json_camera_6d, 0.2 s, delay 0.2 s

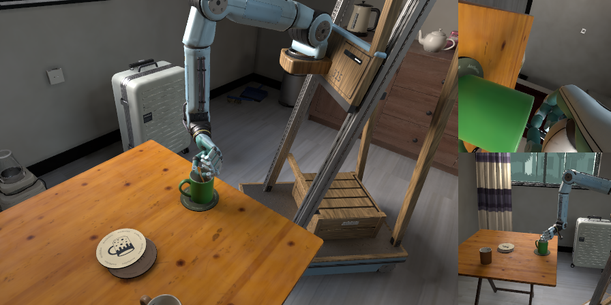R -87 74 912, -40 76 -51, 91 25 -34, 0, tips 18 37 107, 19 52 107, 7 43 69, -10 41 61, -22 40 56. Camera 1338, 6 -82 -58
{"arm": {"position": [-0.087, 0.074, 0.912], "rotation": [0.131, 0.596, 0.792, 0.908, 0.248, -0.337], "gripper": 0.000, "thumb": [0.018, 0.037, 0.107], "index": [0.019, 0.052, 0.107], "middle": [0.007, 0.043, 0.069], "ring": [-0.010, 0.041, 0.061], "little": [-0.022, 0.040, 0.056]}}

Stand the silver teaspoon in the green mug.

{"arm": {"position": [-0.088, 0.076, 0.913], "rotation": [0.131, 0.594, 0.793, 0.908, 0.249, -0.337], "gripper": 0.000, "thumb": [0.019, 0.037, 0.107], "index": [0.019, 0.051, 0.107], "middle": [0.007, 0.043, 0.069], "ring": [-0.010, 0.042, 0.061], "little": [-0.021, 0.039, 0.056]}}
